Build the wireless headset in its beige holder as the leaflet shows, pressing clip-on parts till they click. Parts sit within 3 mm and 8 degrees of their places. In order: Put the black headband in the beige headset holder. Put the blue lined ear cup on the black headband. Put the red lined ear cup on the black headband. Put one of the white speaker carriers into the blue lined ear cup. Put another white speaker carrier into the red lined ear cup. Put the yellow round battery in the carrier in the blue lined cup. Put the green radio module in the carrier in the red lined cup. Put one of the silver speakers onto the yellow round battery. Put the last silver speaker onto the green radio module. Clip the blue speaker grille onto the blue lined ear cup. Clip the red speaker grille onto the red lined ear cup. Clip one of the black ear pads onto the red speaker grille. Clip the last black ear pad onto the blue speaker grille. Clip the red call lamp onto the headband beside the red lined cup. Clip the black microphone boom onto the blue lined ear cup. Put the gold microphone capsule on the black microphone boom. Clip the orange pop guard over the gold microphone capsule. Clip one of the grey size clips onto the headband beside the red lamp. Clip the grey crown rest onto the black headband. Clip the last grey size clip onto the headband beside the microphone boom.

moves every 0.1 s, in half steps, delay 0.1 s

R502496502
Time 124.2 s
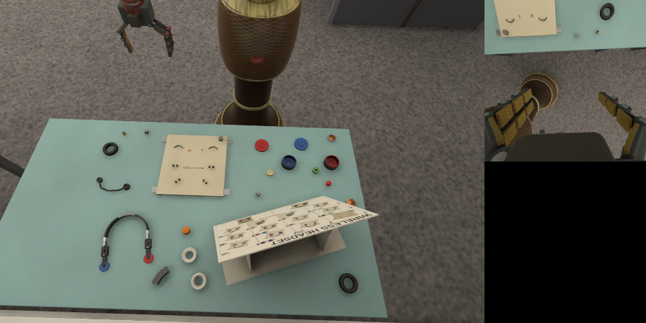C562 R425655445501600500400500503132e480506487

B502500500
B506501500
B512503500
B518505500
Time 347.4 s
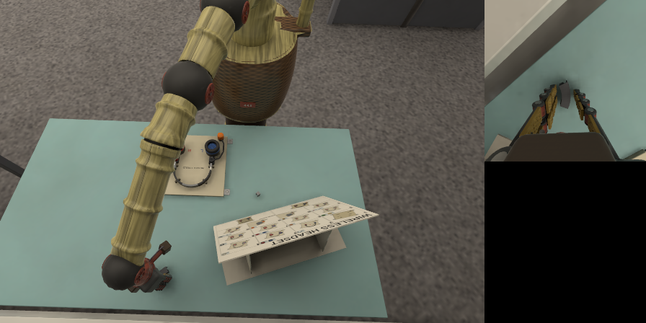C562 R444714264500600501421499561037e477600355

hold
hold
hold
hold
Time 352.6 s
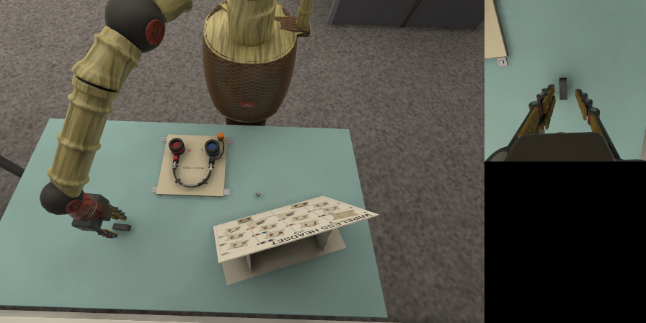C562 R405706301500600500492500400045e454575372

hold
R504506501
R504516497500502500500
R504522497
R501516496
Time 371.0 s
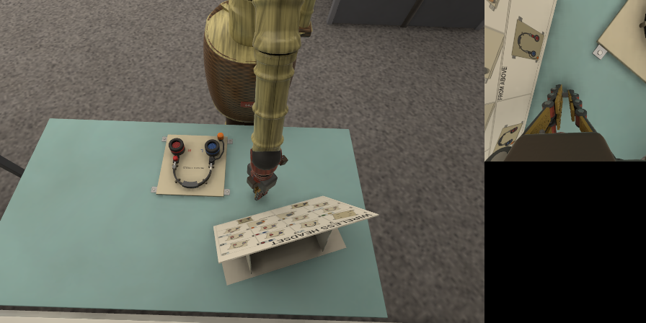C562 R523712334500600501440500580012e520546375

hold
hold
R498494502
R498474502
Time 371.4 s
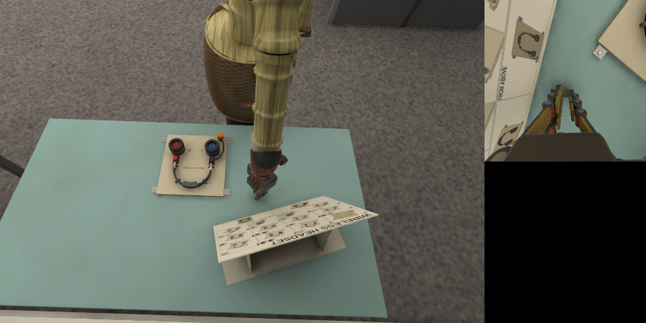C562 R523712334500600500440500580012e520546375

R498448502
R496426503500494500500
R489420508502486500500
R471432518502476500500
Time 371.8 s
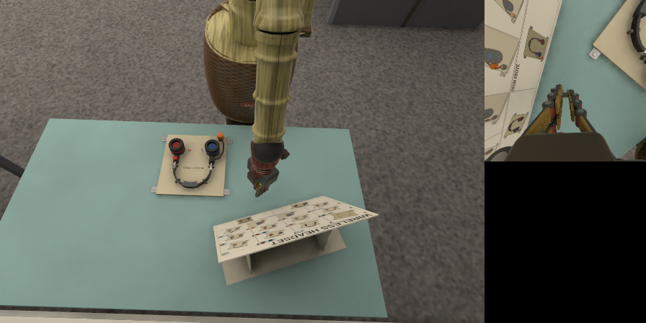C562 R523702334500600500438500578012e519539379

R448450528502470500500
R434472537500464500500
R430484537500462502500
R434494539500460502500
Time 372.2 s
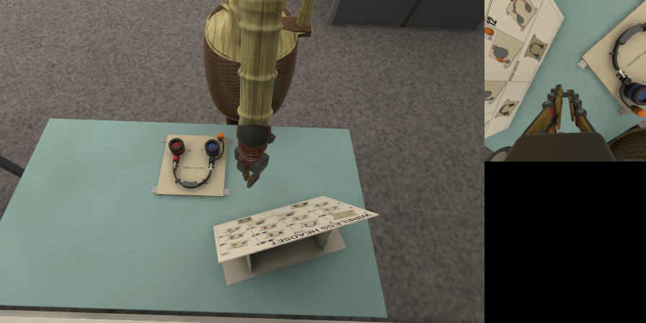C562 R513693340501600500422501563012e514529386

R436496536500460502500
R436498536500460502500
R434496537500460502500
R432498537500460500500
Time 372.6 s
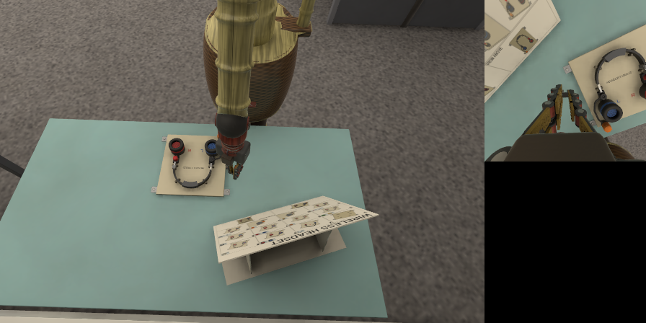C562 R499692347501600500408500538012e506527390

R428502540500462500500
R424510542500462502500
R426522542500464502500
R445536533500476502500
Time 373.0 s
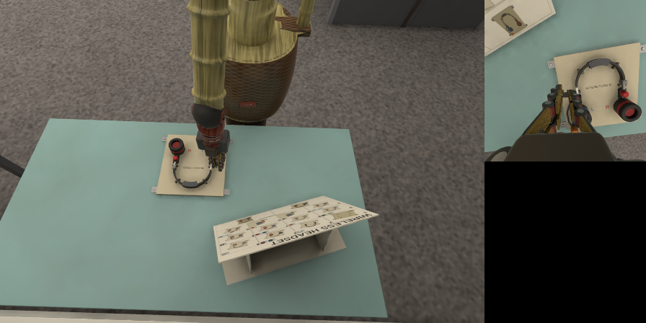C562 R485694355501600500401501512012e496527393

R467544518500488502500
R487534508
R498516502500498502500
hold
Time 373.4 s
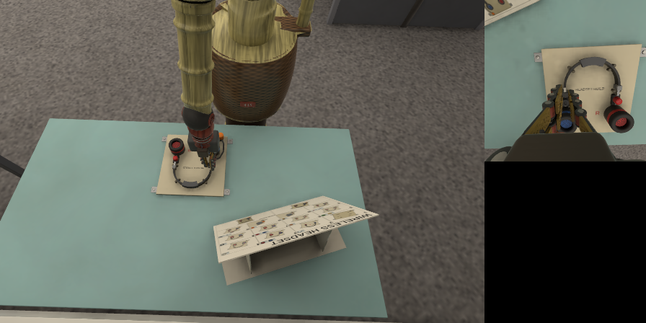C562 R478702358501600501400501503012e489533390

hold
hold
hold
hold
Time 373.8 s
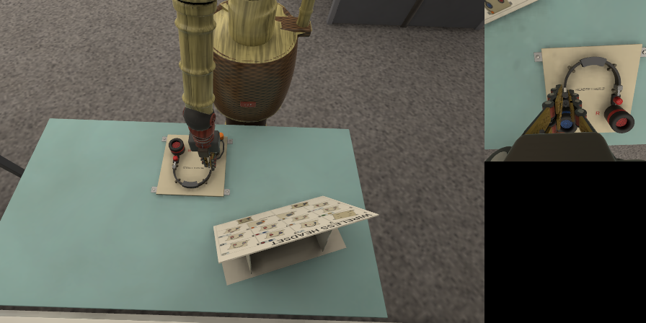C562 R479702358500600501400500503012e490533390

hold
hold
R503496504
hold
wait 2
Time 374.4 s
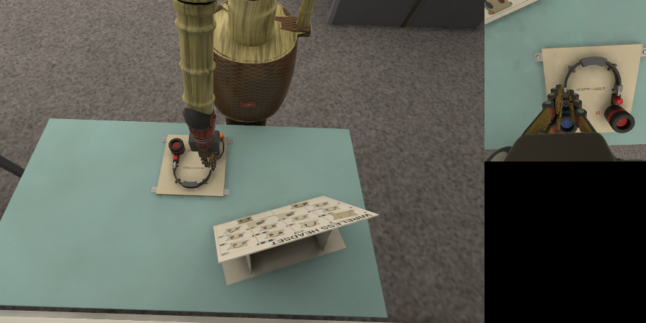C562 R479702358500600501400500503012e490533390

R500508502
R500516502
R500516502
R500508500
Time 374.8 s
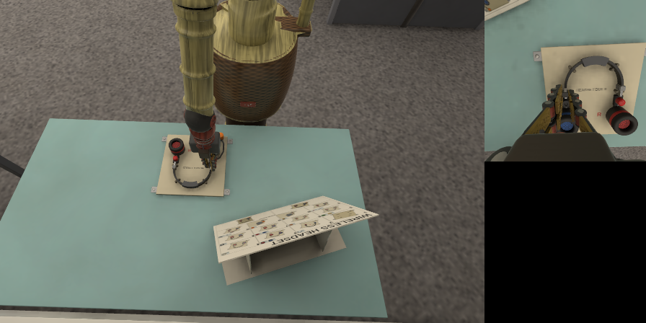C562 R479704358500600501400500503012e489535389

R498502502
R498500502
hold
R500500502
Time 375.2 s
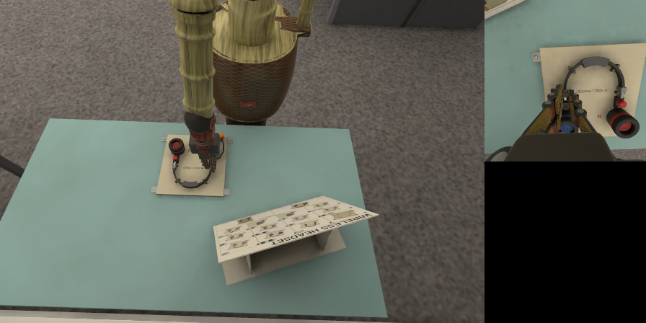C562 R479705358500600501400500503012e489536388

R502498502
R505498503
R505500503
hold
R500500502
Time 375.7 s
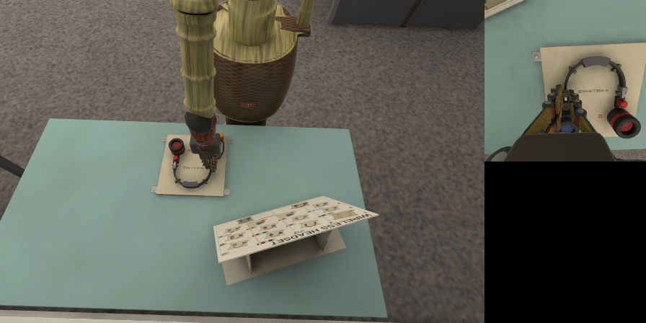C562 R479706358500600501400500503012e489536388

R498500502
hold
hold
hold
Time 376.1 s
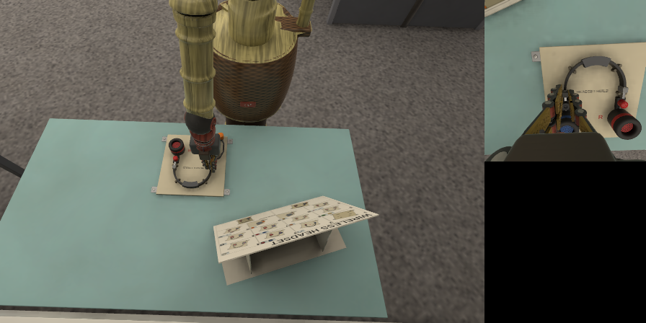C562 R479706358500600501400500503012e489537388

R500504502
R500510502
R500512502
R500510500
R500510502
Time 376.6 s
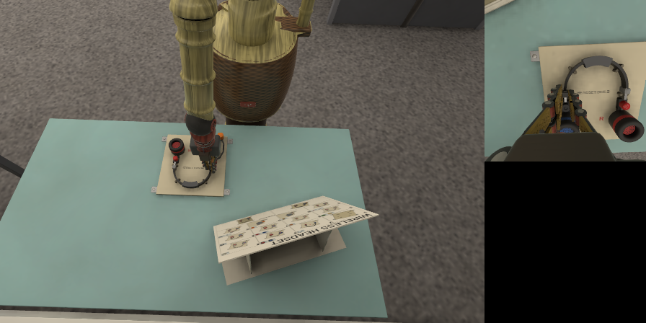C562 R479708358500600501400500503012e489539387

R502510502
R502512502
R500514502
R500514502
